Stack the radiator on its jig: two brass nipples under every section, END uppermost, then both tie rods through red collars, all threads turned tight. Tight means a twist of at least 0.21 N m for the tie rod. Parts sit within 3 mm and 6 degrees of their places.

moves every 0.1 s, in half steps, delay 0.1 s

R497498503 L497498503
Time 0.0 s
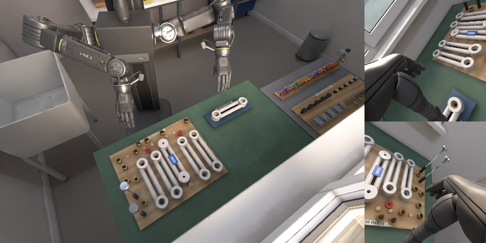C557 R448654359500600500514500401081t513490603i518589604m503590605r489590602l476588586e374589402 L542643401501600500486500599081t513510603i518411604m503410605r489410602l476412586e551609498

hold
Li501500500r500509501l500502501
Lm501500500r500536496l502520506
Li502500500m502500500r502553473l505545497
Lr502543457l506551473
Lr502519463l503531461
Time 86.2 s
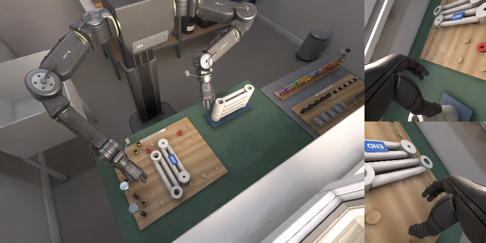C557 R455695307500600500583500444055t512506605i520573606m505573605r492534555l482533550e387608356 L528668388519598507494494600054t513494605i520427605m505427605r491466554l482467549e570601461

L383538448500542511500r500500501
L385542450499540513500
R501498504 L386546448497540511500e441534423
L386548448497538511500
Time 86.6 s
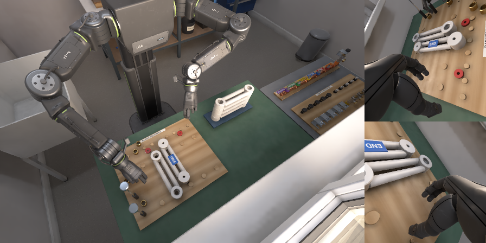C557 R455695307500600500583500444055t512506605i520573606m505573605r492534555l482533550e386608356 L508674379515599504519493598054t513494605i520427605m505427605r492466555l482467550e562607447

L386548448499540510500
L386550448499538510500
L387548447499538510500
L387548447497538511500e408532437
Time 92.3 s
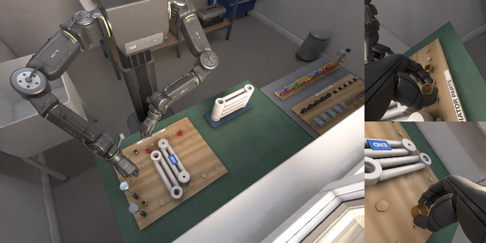C557 R450692313500600500582500443019t513522604i520553605m505553605r492534550l482534545e376607357 L462691360500600499565501576018t513478604i520449605m505446605r492466550l482467544e530636426

R595464580501482499500r500501498l500500498 L618452559501470499500r500499498l500499499
R592468580500482500500 L620452560503470500500
R592466580500482500500 L620450560501472501500
R593466579500484500500 L618452559503470500500
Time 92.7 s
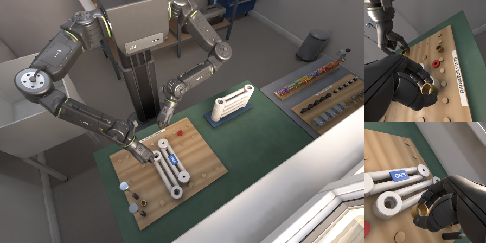C557 R466686326500600500587500451019t513522604i520553605m505553605r492535548l482534543e381606355 L482683369500600499550500586018t513478604i520449605m504446605r492466548l482466543e547634439

R595466580500484500500r499501499l500501500e562496485 L618452559501470499500
R595468580499484499500e569498486 L618452559501470499500
R592468580500484497500e573494487 L618452559500472500500
R592466580501484499500e576496490 L620452560500470500500t500485496r500499499l500499500
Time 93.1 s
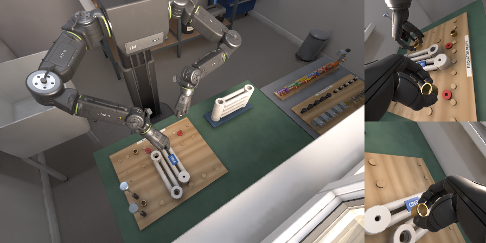C557 R482681339500600500591500460019t513522604i520553605m505553605r491536547l482535543e391606352 L502674379500600500535500594018t513478604i520449606m504446605r492466548l482466543e560628455

R592466580501484499500e582494493 L620456560501470499500
R593466579500484500500 L620460560501470499500
R592468578500484500500 L620466560503470500500
R592468578500484500500 L623470560501470501500
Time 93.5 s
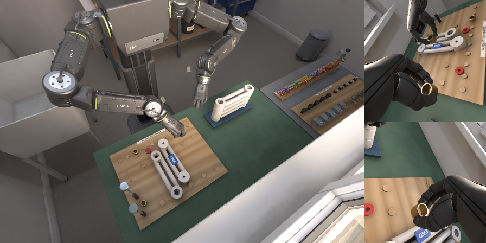C557 R498675352500600500595500468019t513522604i520553605m505553605r491536547l482535543e404605351 L523667389500600499518501598018t513478604i520449605m504446605r492465547l482465543e567621473

R591468579499484499500 L623472560500470500500
R591466579499484499500e594492515 L623478560500470500500
R589466578499484499500e597490521 L623482560501470499500
R591468579501484499500e599486526 L623488560501470499500
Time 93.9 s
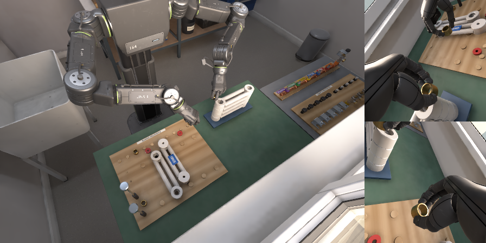C557 R514670365500600500597500477019t513522604i520553605m505553605r491536547l482535543e419604352 L544663399499600500500500600018t513478604i520449605m504446605r492465547l482465543e570613491

R591472579501484499500 L623492560501470499500
R592472578501482499500 L623494560499472499500
R592472578499482499500 L623494560499472499500
R591476579499484499500 L623496560500470500500
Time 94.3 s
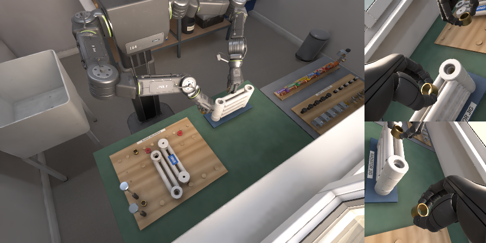C557 R531665378500600500599500487019t513522604i520553605m505553605r491536547l482535543e436602357 L565662409499600500483500599018t513478604i520449605m504446605r492465547l482465543e568606504

R591480579500486497500 L621496561501470499500t499485496r499499500
R586484575501488499500e585522562 L614496557501472499500
R559490554e556520546 L580496541500480497500
Re530518526
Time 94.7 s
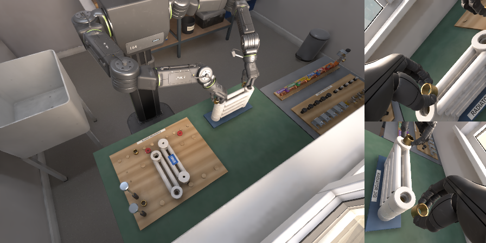C557 R546662391500600500600500496019t513522604i520553605m505553605r491536547l482535543e451603366 L586662419499600500467500594018t511478604i520449605m504446606r491464547l482465543e565602512

R506498508500498497500 L510498507
hold
R496498499
Lt502485496m501509496
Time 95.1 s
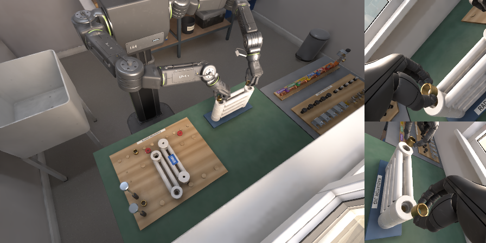C557 R549662393500600500600500497019t513522604i520553605m505553605r491536547l482535543e455605369 L589662420500600500464500593018t511478604i520449605m504446606r491464547l482465543e565601514

hold
R496498501
R493498499
hold
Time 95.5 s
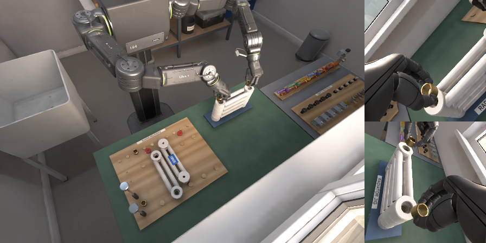C557 R549662393500600500600500497019t513522604i520553605m505553605r491536547l482535543e455605369 L589662420500600500464500593018t512478604i520449605m506446605r491464547l482465543e565601514

hold
R496498501499500501500
hold
hold
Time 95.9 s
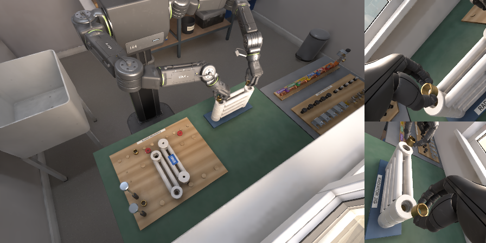C557 R548662393500600500600500497019t513522604i520553605m505553605r491536547l482535543e454605369 L589662420500600500464500593018t512478604i520449605m506446605r491464547l482465543e565601514

R497498500
R504498507 L509498506500498500500t503485496m499509496
R519498518500496500500e519520521 L527498515500492500500
R523498525e525526526 L537498519500490500500
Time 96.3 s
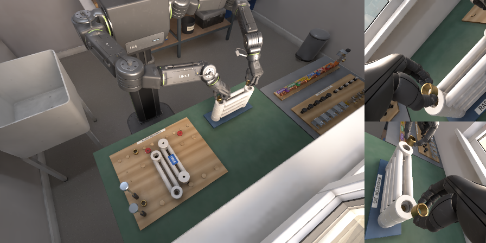C557 R549662393500600500600500497019t513522604i520553605m505553605r491536547l482535543e455605369 L590662420500600500464500593018t513478604i520449605m505446605r491464547l482465543e565601514

R517498519 L527498515
hold
hold
hold
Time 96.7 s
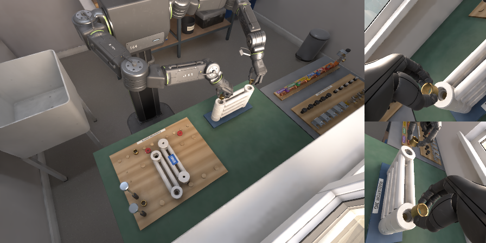C557 R552662396499600500600501499019t513522604i520553605m505553605r491536547l482535543e458608372 L595662423500600500460500592018t513478604i520449605m505447605r491464547l482465543e565601514

hold
hold
hold
L496496501
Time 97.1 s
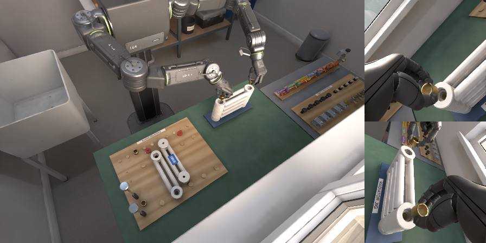C557 R552662396500600500600500499019t513522604i520553605m505553605r491536547l482535543e458608372 L595662423500600500460500592018t513478604i520449605m505447605r491464547l482465543e565601514

L494496500
hold
hold
R497498500 Lt500485496
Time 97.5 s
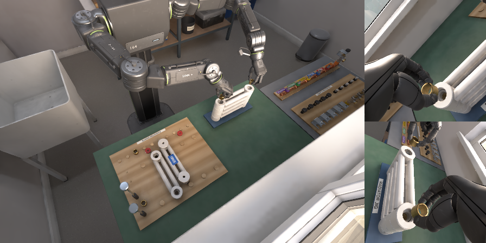C557 R552662396500600500600500499019t513522604i520553605m505553605r491536547l482535543e458608372 L595662423500600500460500592018t513478604i520449605m505447605r491464547l482465543e565600514

L497498500
R499500501 L497500500
R497512503e502522507 L496512499
R499526504e503536511 L497526497
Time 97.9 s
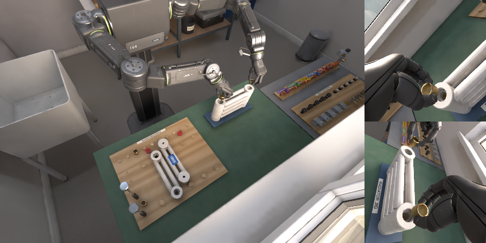C557 R552662396500600500600500499019t513522604i520553605m505553605r491536547l482535543e458608372 L595662422500600500460500592018t513478604i520449605m505447605r491464547l482465543e565601514

R499534504e502540513 L497534497
R499536501 L497536500
R499532501 L497532500
R497526503e499528510 L496526501
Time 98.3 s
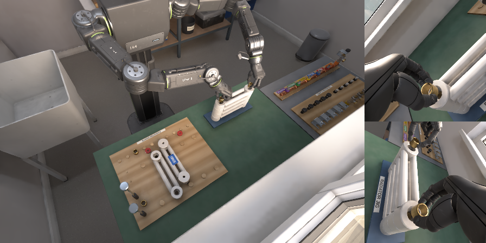C557 R553668397499600500600501499019t513522604i520553605m505553605r491536547l482535543e458614374 L595668422500600500460500592018t513478604i520449605m505447605r491464547l482465543e565602513

R496516501 L496516501
hold
hold
hold
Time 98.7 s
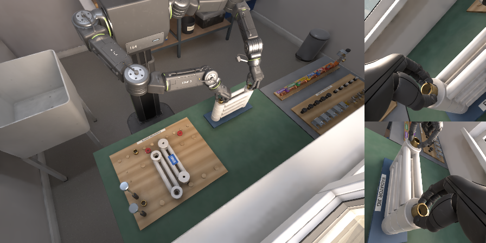C557 R552671397500600500600500499019t513522604i520553605m505553605r491536547l482535543e457617375 L594671422500600500460500592018t513478604i520449605m505446605r491464547l482465543e565603512

hold
hold
Rt501508498i499495499m500497499 L497496500t500492498i500503499m500504498
R497496500t500501500i500499500m500499500 Lt501500500i500501500m500501500
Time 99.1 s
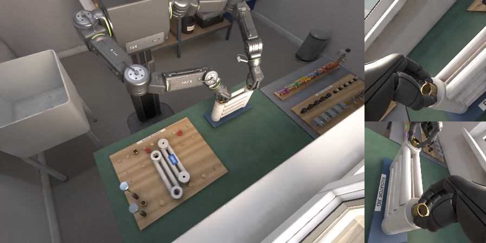C557 R552671397500600500600500499019t513522604i520553605m505553605r491536547l482535543e457617375 L594671422500600500460500592018t513478604i520449605m505446605r491464547l482465543e565603512

Rt500499500i500501500m500501500 L497494500t500501500i500499500m500499500
R497490500t500498500i500502500m500502500 L497492500t500501500i499498500m500499500
R492470500t500498500i500502500m500502500 L496478501t500502500i499498500m500498500
R480450495t500498500i500503500m500503500 L493464496t500502500i500497500m500497500
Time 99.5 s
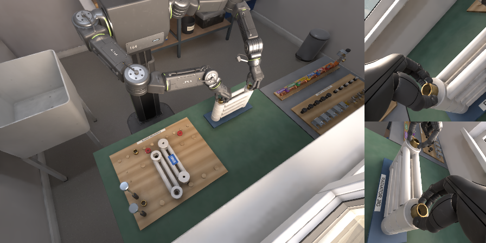C557 R553670397500600500600500499023t512519604i520555606m505555605r491536547l482535543e457617375 L595670422500600500460500592022t513481605i520447606m505445605r491464547l482465543e565603512

R446456478500504500500t500493500i500509500m500509500r500500502l500499503 L480456478500508497500t500507500i500489500m500492500r500502502l500500501
R407474461501508499500t500488500i500514500m500515500r500499503 L462460453500518497500t500512500i500484500m500487500r500502503l500501504
R382494447501510499500t500489500i500514500m500514500r500498506l500499505e397498425 L448474430500526494500t500516500i500482500m500484500r501502504
R370506442500512500500e387498430 L438488418500530494500t500517500i500482500m500483500r500501505l500501502
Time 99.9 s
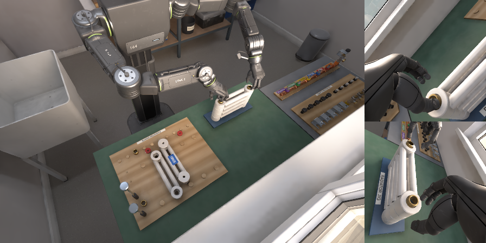C557 R543664393500600500600500496044t512511605i520567606m505567605r491535550l482534545e451615368 L591664417501600500466501594043t513489605i520434606m505434606r491466550l481466546e566603511

R367514442500512500500r500500503 L433496414498530493500t500516499i500484499m500483499l500500501e519522435
R367516444500514503500r500500502l500500501 L433500414498532493500t500509499i500489499r500499503l500500501
R366518446501516501500 L433502414498532493500t500504500m500494500r500500502
R365520444501516501500r500500502l501500501 L432506412498532493500l501500501
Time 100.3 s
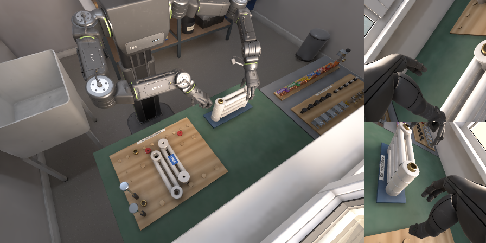C557 R521666383501600500599499488054t512506604i520573606m505572605r491534554l481534549e431615357 L581663403505600499483502599079t513506604i520415605m505415605r492466554l481466547e569607501

R366520443501514501500 L435510412498532493500r500500501l501500501
R366522443500514503500e367496488 L435514412498532493500l500500501
R366520443500514503500l500499501 L436518413498532493500l500500501
R366522443500514503500 L435524415498530493500l500500501
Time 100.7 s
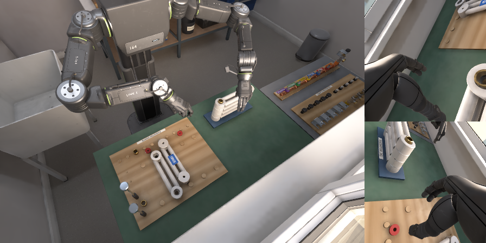C557 R499669373501600500598499480054t512506604i520573606m505572605r491534556l482534549e408616353 L570665387508600498502502600080t513507604i520414605m505414606r492466555l482467549e570611488

R366522443501514501500 L436528416498532493500
R367522444500512500500 L436532416498532493500
R367520444500512500500 L438536418498534493500
R369520443500514500500 L439540419498534493500
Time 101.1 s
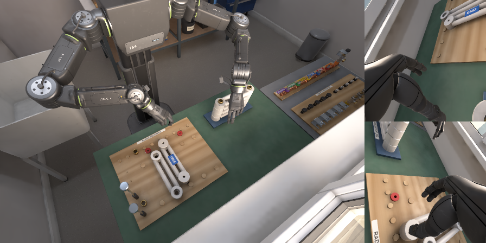C557 R477673363501600500596499472054t512506604i520573606m505572605r491534556l482533550e384615355 L560671373511599495521502598080t513507604i520414605m505414606r492466556l482467549e569616473

R369520443501514501500 L442544422496534493500
R370520444500514503500 L443548423496532493500
R370520444500514503500 L443550423497532492500
R370520444499514501500 L444550426498530493500
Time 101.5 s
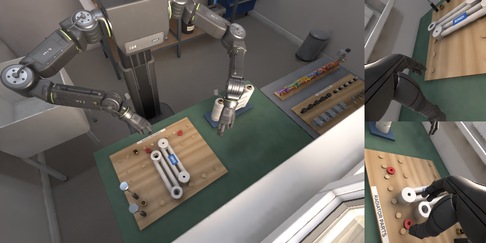C557 R455676353501600500594499465054t512506604i520573606m505572605r491534556l482533550e363610364 L550678359514599492541502591080t513507604i520414605m505414606r492466556l482467549e563622458

R370518444500514500500 L444550426498530493500
R373518447500512500500 L448548430498530493500e436522413
R392516454500510500500 L457540441497524494500e441516426
R414512465499508501500 L468528455499518496500
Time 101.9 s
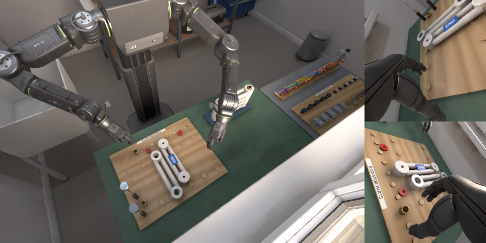C557 R433680344501600500591499458054t512506604i520573606m505572605r491534556l482533550e349605375 L540687346516598489557500582080t513507604i520414605m505414606r492466556l482467549e554627443

R449506478499506501500 L483516475497510497500
hold
hold
hold
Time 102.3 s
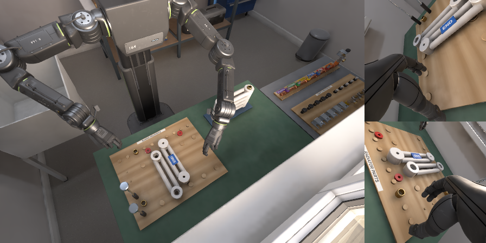C557 R424681340500600500589499455054t512506604i520573606m505572605r491534556l482533550e345602380 L537690341516598487562500579080t513507604i520414605m505414606r492466556l482467549e547628436

L500498503500500500500
hold
hold
hold
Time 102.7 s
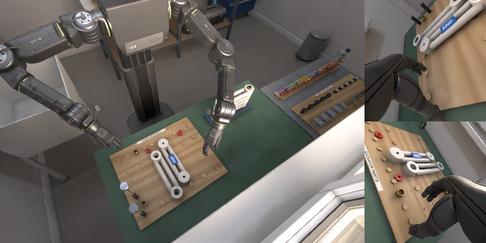C557 R424681340500600500589500455054t512506604i520573606m505572605r491534556l482533550e345602380 L537690341516598487562500579080t513507604i520414605m505414606r492466556l482467549e547628436

L501498504
R504498504 L504498507
hold
hold
hold
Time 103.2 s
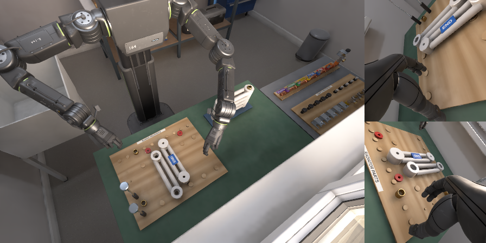C557 R425681340500600500589500455054t512506604i520573606m505572605r491534556l482533550e345602380 L537690341516598487562500579080t513507604i520414605m505414606r492466556l482467549e548628436

hold
B500500497
B501498487
B501495470
L499498501 B502492454
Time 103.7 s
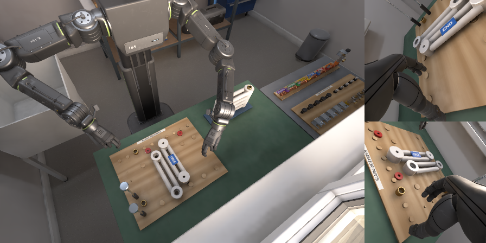C557 R422681340500600500588500452054t512506604i520573606m505572605r491534556l482533550e343602381 L534690339516598486564500577080t513507604i520414605m505414606r492466556l482467549e547628434

B502490441
B502489435
B502489434
B502490439
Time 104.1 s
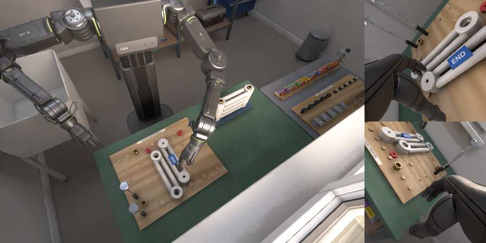C557 R395681342500600500578500438054t512506604i520573606m505572605r491534556l482533550e327602395 L506690321513598484576500565080t513507604i520414605m505414606r492466556l482467549e537628415

B502492448
R504498504500500500500 B501494463
B501497480
hold
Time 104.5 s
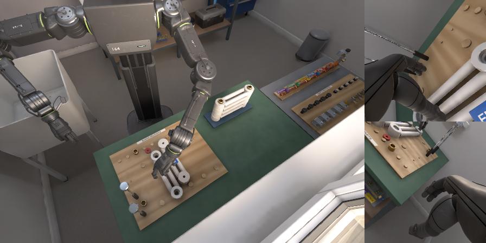C557 R375681348500600500569499428054t512506604i520573606m505572605r491534556l482533550e314602411 L482690311511598482584500554080t513507604i520414605m505414606r492466556l482467549e524628398

hold
hold
hold
hold
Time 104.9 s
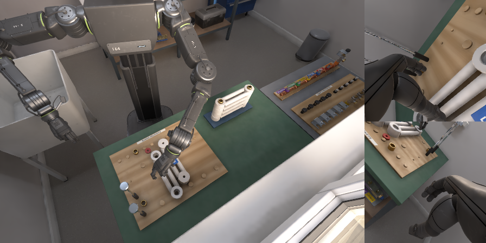C557 R376681348500600500569500427054t512506604i520573606m505572605r491534556l482533550e314602412 L483690311511598482585500553080t513507604i520414605m505414606r492466556l482467549e524628397

L494522503
L490544502
L490556502
L492552500500502500500
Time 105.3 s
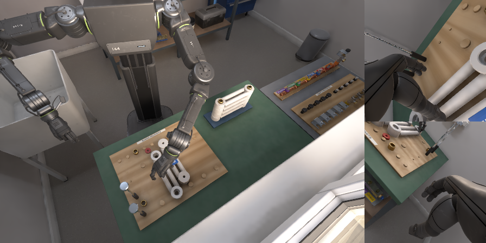C557 R375681348500600500569500427054t512506604i520573606m505572605r491534556l482533550e314602412 L481695311511598483585500553080t513507604i520414605m505414606r492466556l482467549e522630397

L497544503
L503538506
L510528510
L517522514
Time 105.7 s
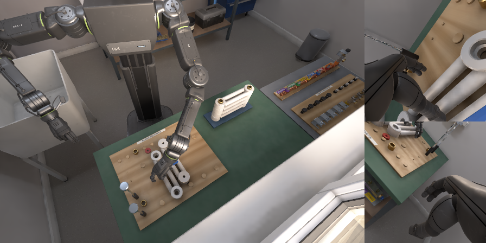C557 R375681348500600500569500427054t512506604i520573606m505572605r491534556l482533550e314602412 L481702311511598483585500553080t513507604i520414605m505414606r492466556l482467549e516634397

L520518514
L523526514
L517520508
Lt502503499
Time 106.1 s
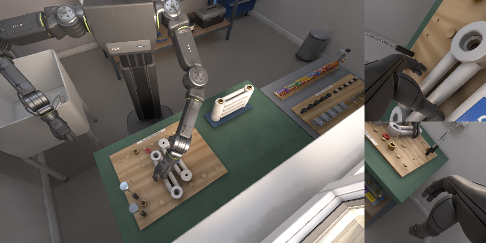C557 R375681348500600500569500427054t512506604i520573606m505572605r491534556l482533550e314602412 L483706313511598483585500553078t512504605i520414605m505414606r492466556l482467549e516636398

Lt502504499
hold
Lt501504499
hold
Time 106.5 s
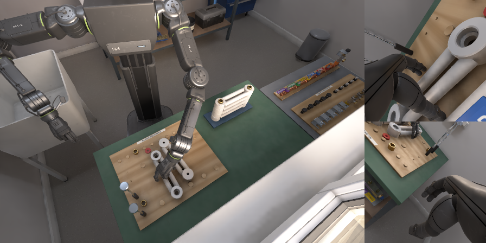C557 R375681348500600500569500427054t512506604i520573606m505572605r491534556l482533550e314602412 L484706313511598482585500553080t513507604i520414605m505414606r492466556l482467549e517636398

hold
Lt499494500i500506500m500504499l501501501
L501498504499500499500
Lt499494500i500505500m500505500
Lt500495500i500505500m500506500
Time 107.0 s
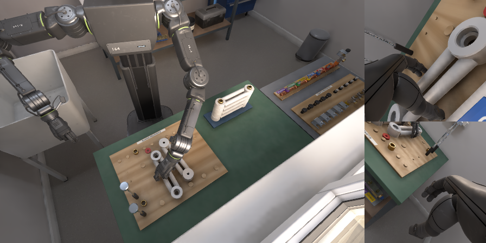C557 R375681348500600500569500427054t512506604i520573606m505572605r491534556l482533550e314602412 L484706313511598482585500553071t513502604i520420605m505418605r492466556l482467550e517636398

Lt500494500i500506500m500506500
Lt500494500i500505500m500505500
Lt500494500i500505500m500505500
Lt500494500i500506500m500505500
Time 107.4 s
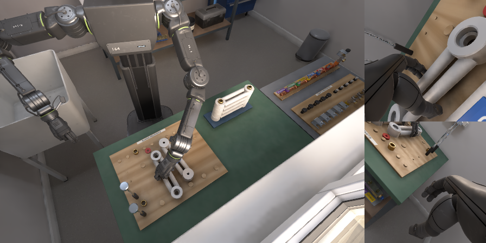C557 R375681348500600500569500427054t512506604i520573606m505572605r491534556l482533550e314602412 L484706313511598482585500553058t513496604i520426605m505424605r492466556l482467550e517636398

Lt500495500i500505500m500505500
Lt500495500i500505500m500505500
Lt500501500i500499500m500505500
Lt500491500i500504500m500503500r500500499l500500499
Lt501481498i499508499m500506499r500500497l500500498
Lt502473495i499512499m500510498
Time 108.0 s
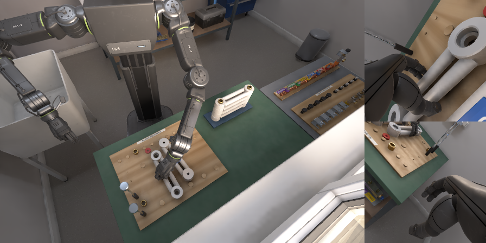C557 R375681348500600500569500427054t512506604i520573606m505572605r491534556l482533550e314602412 L484706313511598482585500553050t513492604i520430605m505430605r492466555l482467550e517636398

Li499512499m500511498l501500498
Li499514498m500513497r500500498l501500498
Lr500500498
L500492503r500500498l500500498
L500472503
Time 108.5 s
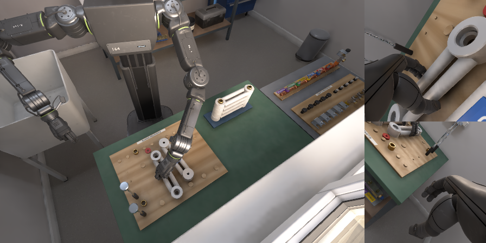C557 R375681348500600500569500427054t512506604i520573606m505572605r491534556l482533550e314602412 L484707313511598482585500553047t513490605i520431605m505430605r492466552l483467547e517636398

L501446504500498500500t501475495r500500498l500500498
L510422513500494500500
L522414524500486500500e574454518
L536416540499474501500r500499498l500499499e588452530
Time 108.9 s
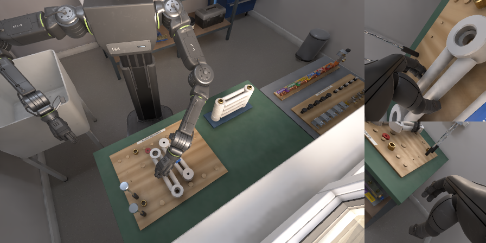C557 R375681348500600500569500427054t512506604i520573606m505572605r491534556l482533550e314602412 L484698314512598482584499554047t513490605i520431605m506430605r492467550l482467545e522633399

L548428554500462503500
L556440563500454503500
L561446567501452501500
L562448565501452501500
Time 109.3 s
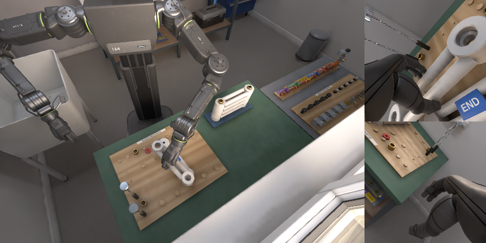C557 R376681348500600500569500427054t512506604i520573606m505572605r491534556l482533550e314602412 L493687322515598485570500571047t513490605i520431605m506430605r492466548l482466544e537626406

L562448565501452501500
L563448564501452501500
L563448564500452500500
L563448564500450500500
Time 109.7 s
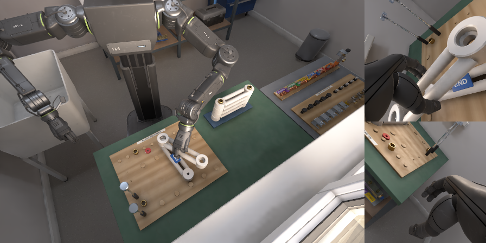C557 R376681348500600500569500427054t512506604i520573606m505572605r491534556l482533550e314602412 L503679333518598490547500588047t513490605i520431605m506430605r492466548l482466544e548623417

L563448564501450499500
L565448565503450500500
L566448564501452499500
L565448562500452500500
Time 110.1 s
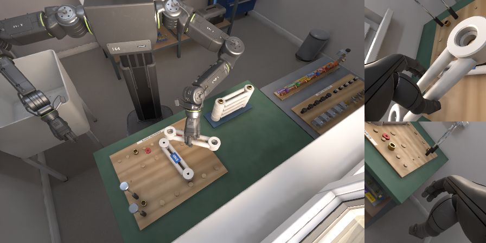C557 R376681348500600500569500427054t512506604i520573606m505572605r491534556l482533550e314602412 L514670343520598496520500598047t513490605i520431605m506431605r492466548l482466544e556620427

L563448561500452500500
L553456554503458500500
L542464543501466499500
L526476528501480499500
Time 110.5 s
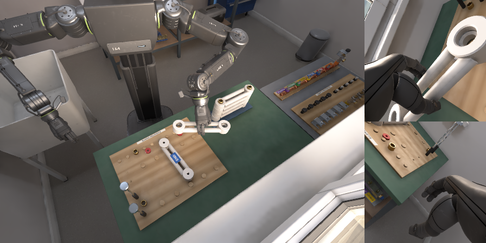C557 R376681348500600500569500427054t512506604i520573606m505572605r491534556l482533550e314602412 L524663353520598501494500600047t513490605i520431605m506431605r492466548l482466544e560616436

hold
hold
hold
hold
hold
